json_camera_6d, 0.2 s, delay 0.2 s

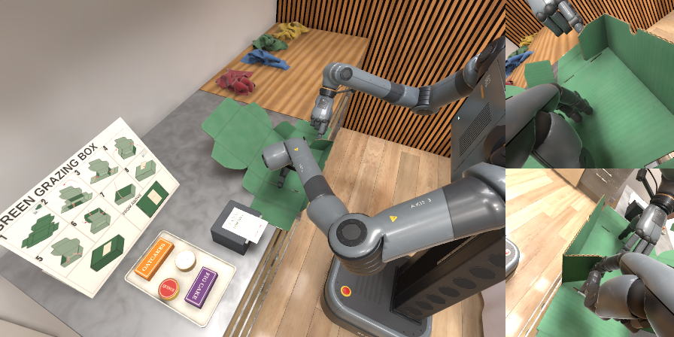R 276 -157 1063, 5 60 80, -48 71 -51, 0, tips 35 77 94, 30 111 120, 6 41 65, -13 37 59. L 118 19 970, -1 64 76, -34 72 -61, 89, tips 17 6 124, 28 -99 124, 6 -99 125, -17 -99 121. Base. Camera 1555, -1 -67 -75
{"right": {"position": [0.276, -0.157, 1.063], "rotation": [0.873, 0.362, -0.327, -0.485, 0.712, -0.507], "gripper": 0.000, "thumb": [0.035, 0.077, 0.094], "index": [0.030, 0.111, 0.120], "middle": [0.006, 0.041, 0.065], "ring": [-0.013, 0.037, 0.059]}, "left": {"position": [0.118, 0.019, 0.970], "rotation": [0.939, 0.266, -0.217, -0.343, 0.717, -0.607], "gripper": 0.089, "thumb": [0.017, 0.006, 0.124], "index": [0.028, -0.099, 0.124], "middle": [0.006, -0.099, 0.125], "ring": [-0.017, -0.099, 0.121]}, "base": [0.000, 0.000, 0.000]}

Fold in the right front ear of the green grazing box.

{"right": {"position": [0.282, -0.116, 1.050], "rotation": [0.919, 0.294, -0.263, -0.393, 0.746, -0.538], "gripper": 0.000, "thumb": [0.035, 0.077, 0.094], "index": [0.029, 0.112, 0.120], "middle": [0.006, 0.041, 0.065], "ring": [-0.013, 0.037, 0.059]}, "left": {"position": [0.119, 0.033, 0.981], "rotation": [0.938, 0.256, -0.233, -0.346, 0.701, -0.624], "gripper": 0.092, "thumb": [0.017, 0.005, 0.124], "index": [0.028, -0.099, 0.124], "middle": [0.006, -0.108, 0.125], "ring": [-0.018, -0.099, 0.121]}, "base": [0.000, 0.000, 0.000]}
